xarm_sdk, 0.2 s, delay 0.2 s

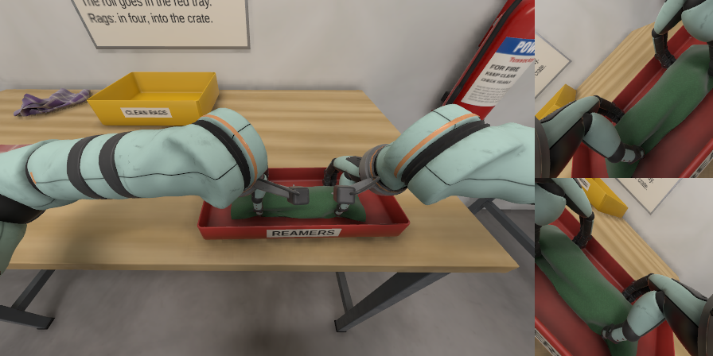R 527 -126 24, 2 8 -100, 100 9 3, 45, tips 14 7 105, 18 64 105, 3 64 105. L 527 12 20, 1 -7 -100, -100 8 -2, 45, tips 13 -9 105, 17 -67 106, 4 -66 105. Base. Head 0 22. Camera 288 0 307, 71 0 -70, 0 -100 0
right.set_servo_cartesian([527.4, -125.6, 23.6, 178.5, -4.2, 95.5])
right.set_gripper_position(470)
right.move_thumb(13.9, 6.5, 104.6)
right.move_index(17.9, 63.5, 105.0)
right.move_middle(3.4, 63.9, 105.4)
left.set_servo_cartesian([526.7, 12.1, 20.1, -179.0, -4.2, -94.7])
left.set_gripper_position(475)
left.move_thumb(12.9, -9.3, 104.6)
left.move_index(17.5, -67.5, 105.5)
left.move_middle(3.8, -66.4, 105.0)
base.move(0.0, 0.0, 0.0)
head.move(0.0, 22.1)

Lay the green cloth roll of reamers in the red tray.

right.set_servo_cartesian([527.4, -126.0, 21.2, 179.0, -4.1, 95.5])
right.set_gripper_position(571)
right.move_thumb(12.9, 3.5, 104.6)
right.move_index(17.4, 75.9, 105.1)
right.move_middle(3.3, 76.0, 105.4)
left.set_servo_cartesian([527.0, 11.7, 19.8, -179.2, -4.3, -94.7])
left.set_gripper_position(573)
left.move_thumb(12.9, -3.2, 104.6)
left.move_index(17.5, -75.6, 105.5)
left.move_middle(3.7, -75.6, 105.0)
base.move(0.0, -0.3, 0.0)
